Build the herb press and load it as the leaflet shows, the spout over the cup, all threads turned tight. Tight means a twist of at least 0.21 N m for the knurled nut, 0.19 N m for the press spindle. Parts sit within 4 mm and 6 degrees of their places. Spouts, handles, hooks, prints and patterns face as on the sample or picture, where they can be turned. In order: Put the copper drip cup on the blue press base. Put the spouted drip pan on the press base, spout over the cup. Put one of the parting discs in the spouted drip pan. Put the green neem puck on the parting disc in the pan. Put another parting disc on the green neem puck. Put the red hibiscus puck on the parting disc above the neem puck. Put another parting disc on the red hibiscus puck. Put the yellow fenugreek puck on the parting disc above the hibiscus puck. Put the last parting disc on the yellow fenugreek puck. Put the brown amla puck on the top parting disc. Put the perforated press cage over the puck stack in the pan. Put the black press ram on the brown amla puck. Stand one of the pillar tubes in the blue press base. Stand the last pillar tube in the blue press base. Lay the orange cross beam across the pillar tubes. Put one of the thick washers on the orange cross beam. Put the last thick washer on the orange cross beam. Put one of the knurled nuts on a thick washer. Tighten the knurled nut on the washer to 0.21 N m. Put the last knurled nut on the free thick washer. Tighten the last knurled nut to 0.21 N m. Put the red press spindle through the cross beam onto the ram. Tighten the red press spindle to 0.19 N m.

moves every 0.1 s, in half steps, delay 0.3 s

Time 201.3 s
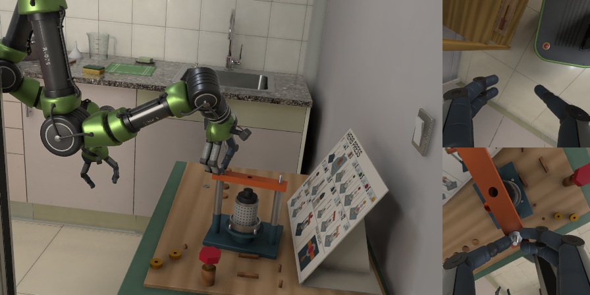C521 R510621527508600501444505417014t500483629i512515631m488514630e417601523 L412690643523597508407525471059t500539645i512463646m488463646e341595621

hold
R498482500
R496466502t500501500
R492458512i500499500m500499500
R485466526
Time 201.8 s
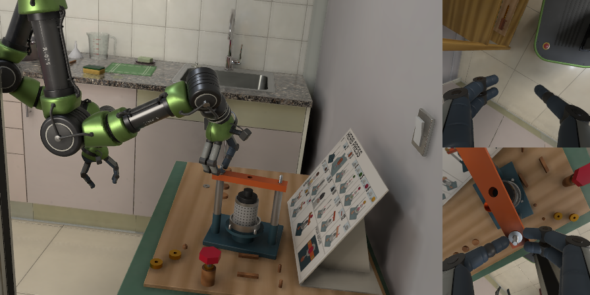C521 R510621527508600501444505417020t500481629i512518630m488518630e417601523 L412690643523597508407525471059t500539645i512463646m488463646e341595621

R477492554500500502500
R470516579
R472542597500498504500t500499500
R478556604
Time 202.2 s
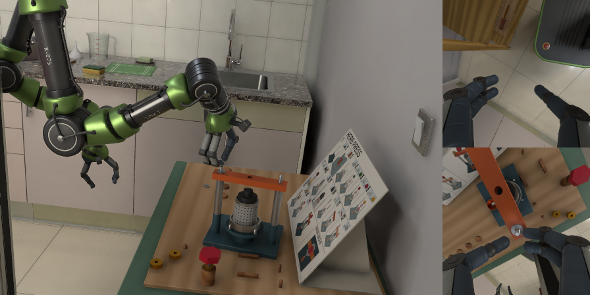C521 R508615529508600501444505417018t500482629i512517630m488517630e418601524 L412690643523597508407525471059t500539645i512463646m488463646e341595621

R486566606500498504500
R492572604
R498572604500498504500
R502570604
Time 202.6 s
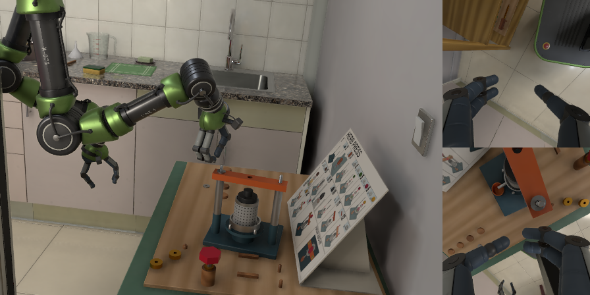C521 R504622546506600500445504417019t500481629i512517630m488517630e411602526 L412690643523597508408525471059t500539645i512463646m488463646e341595621

R504568606
R504566608502500502500
R502564608500500504500
R500562608
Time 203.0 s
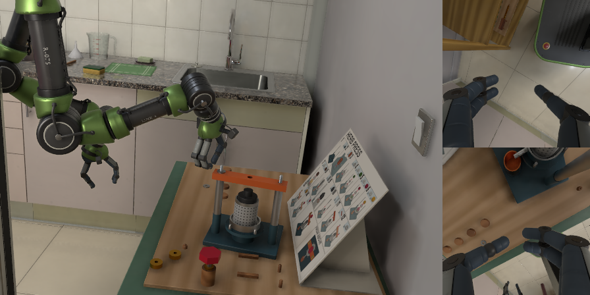C521 R504635564503600500445501416019t500481629i512517630m488517630e412602527 L412690643523597508408525471059t500539645i512463646m488463646e341595621

R498560606500498502500
R496558602502498502500
R494552588
R494544572
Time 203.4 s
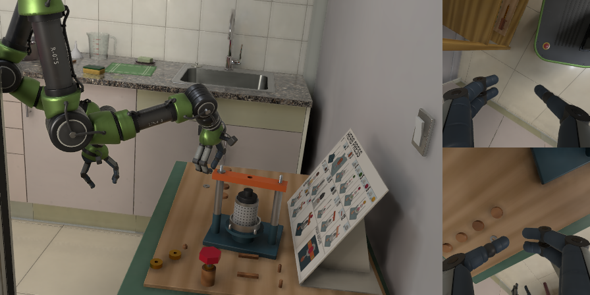C521 R504647583501600499445500416019t500481629i512517630m488517630e417601532 L412690643523597508407525471059t500539645i512463646m488463646e341595621

R493538548
R495530530500500500500
R496520512
hold
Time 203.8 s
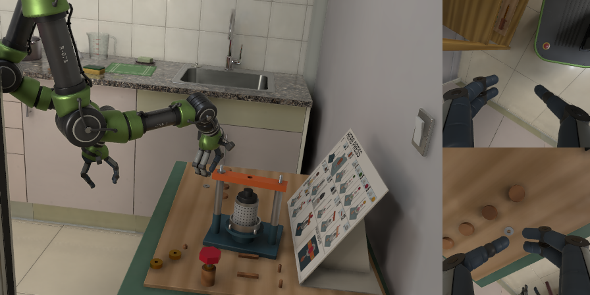C521 R503656599500600499446499416019t500481629i512517630m488517630e422600537 L412690643523597508407524471059t500539645i512463646m488463646e341595621

hold
hold
R500506500502500500500
R500516500
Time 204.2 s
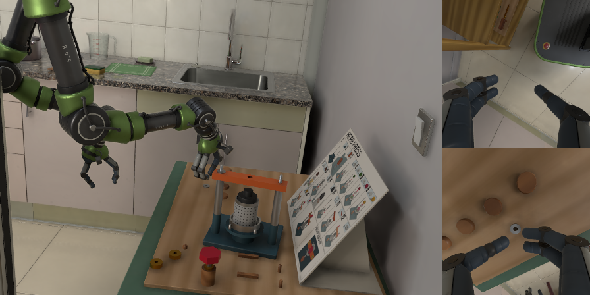C521 R503659601500600499446499416019t500481629i512517630m488517630e422599538 L412690643523597508408525471059t500539645i512463646m488463646e341595621

R500530500
R498536498
R498534498
R498524498
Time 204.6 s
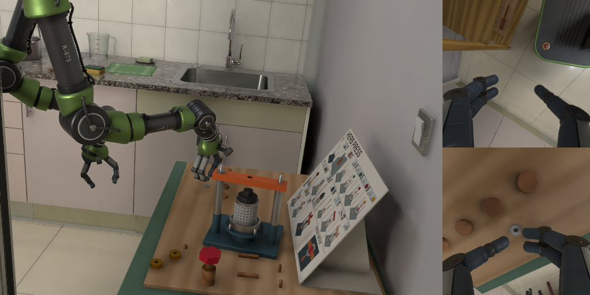C521 R503662602500600500446500416019t500481629i512517630m488517630e423599538 L412690643523597508407525471059t500539645i512463646m488463646e341595621

R498512500
hold
R498500500
hold
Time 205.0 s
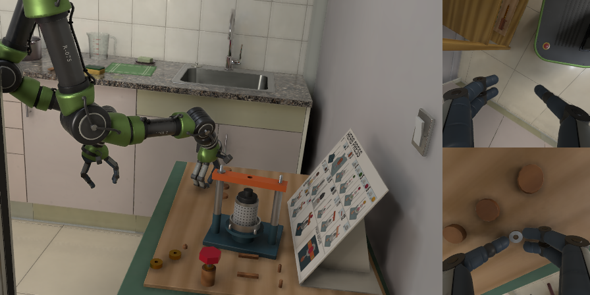C521 R503667601500600500446499416019t500481629i512517630m488517630e423599538 L412690643523597508408525471059t500539645i512463646m488463646e341595621

hold
R498500498
hold
R498502498
R498502500
R498502500t500505500i500495500m500495500
hold
R498502498i500495500
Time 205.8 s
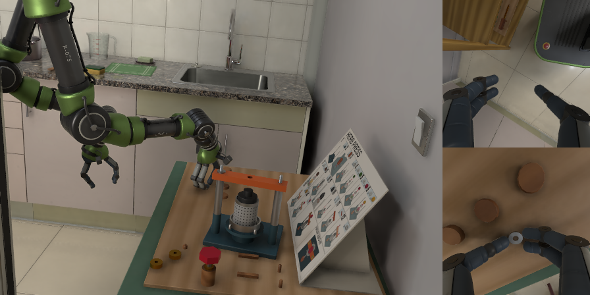C521 R503668601500600500446500416019t500481629i512517630m488517630e423599538 L412690643523597508408525471059t500539645i512463646m488463646e341595621

Rt500505500i500495500m500495500
Rt500499500i500500499m500495500
Rt500501500i500499499m500499500
Rt500502499i500498499m500499499
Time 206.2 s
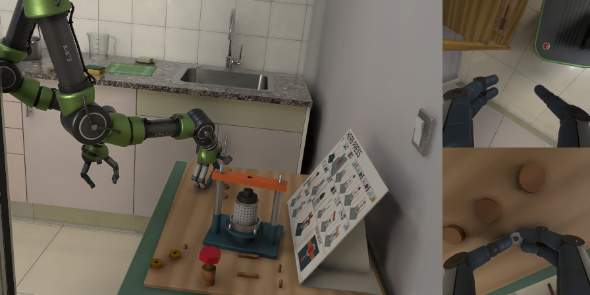C521 R503668602500600500446500416010t500485629i512513631m488513631e423599538 L412690643523597508408525471059t500539645i512463646m488463646e341595621

Rt500503499i500498499m500499498
Ri500497499m500498498
hold
hold
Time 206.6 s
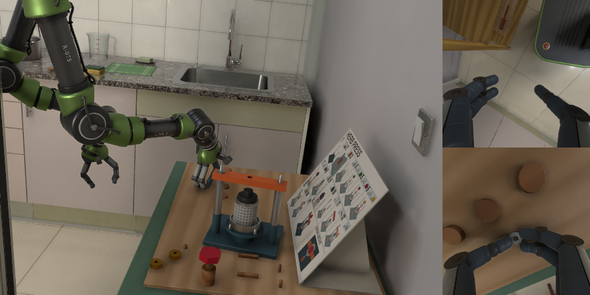C521 R503668602500600500446500416009t500486629i512513631m488512631e423599538 L412690643523597508408525471059t500539645i512463646m488463646e341595621

R498484498
R500466492
R511440476
R521426454
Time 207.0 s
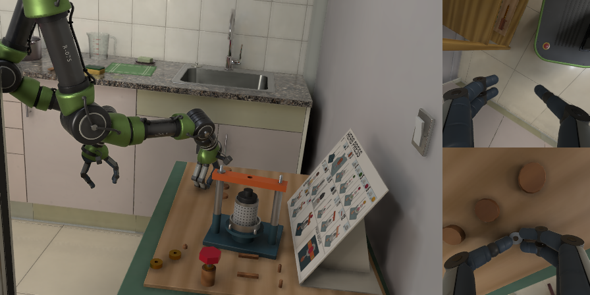C521 R503667602500600500446500416009t500486629i512512631m488512630e423599538 L412690643523597508408525471059t500539645i512463646m488463646e341595621

R531418433
R538418417
R542424407
R546428403500502502500t500503498m500499500
